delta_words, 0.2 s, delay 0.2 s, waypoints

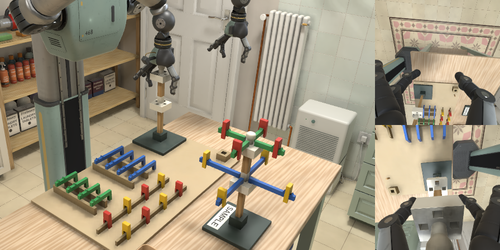R -61 552 1353, 0 100 0, -82 0 57, 83, tips 0 -51 145, 23 103 129, 0 50 147, -23 103 129. L 218 500 1592, -1 100 0, 82 1 -57, 71, tips 0 46 145, 23 -103 129, 0 -43 147, -23 -102 129. Base. Camera 795, 3 46 89, 100 -6 0

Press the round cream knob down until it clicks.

R down 10 near 1 tipaway 1 ccw 1 open 1t500500500i500501500m500500500r500499500 L away 1 tipaway 0 open 1t500500499i500500500m500500500r500500500 B500500500
